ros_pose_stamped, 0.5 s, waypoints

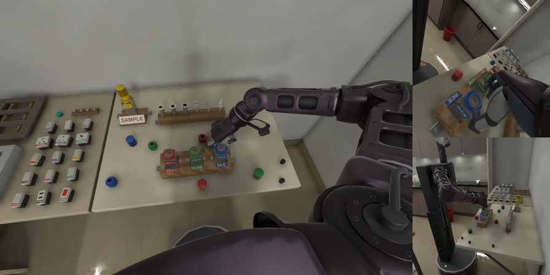R 386 -168 132, 0 1 -100, -1 100 1, 30, tips 13 10 91, 13 69 92, 5 37 62, -9 34 54, -18 33 50. Base. Head -19 58. Camera 116 -25 659, 51 -17 -84, -32 -95 0
pose: {position: {x: 0.3860, y: -0.1676, z: 0.1324}, orientation: {x: 0.004, y: -1.000, z: -0.003, w: 0.001}}
gripper: {position: 0.0302}
thumb: {thumb_x: 0.0132, thumb_y: 0.0100, thumb_z: 0.0909}
index: {index_x: 0.0130, index_y: 0.0689, index_z: 0.0916}
middle: {middle_x: 0.0052, middle_y: 0.0366, middle_z: 0.0623}
ring: {ring_x: -0.0086, ring_y: 0.0341, ring_z: 0.0545}
little: {little_x: -0.0182, little_y: 0.0326, little_z: 0.0496}
base: {forward: 0.0000, left: 0.0000, turn_left: 0.000}
head: {pan: -0.325, tilt: 1.004}

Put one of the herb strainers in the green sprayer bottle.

pose: {position: {x: 0.3859, y: -0.1675, z: 0.1323}, orientation: {x: 0.002, y: -1.000, z: 0.003, w: 0.000}}
gripper: {position: 0.0800}
thumb: {thumb_x: 0.0136, thumb_y: -0.0093, thumb_z: 0.1034}
index: {index_x: 0.0198, index_y: 0.0879, index_z: 0.1045}
middle: {middle_x: 0.0052, middle_y: 0.0870, middle_z: 0.1055}
ring: {ring_x: -0.0086, ring_y: 0.0342, ring_z: 0.0547}
little: {little_x: -0.0180, little_y: 0.0326, little_z: 0.0497}
base: {forward: 0.0001, left: -0.0003, turn_left: 0.000}
head: {pan: -0.323, tilt: 1.005}
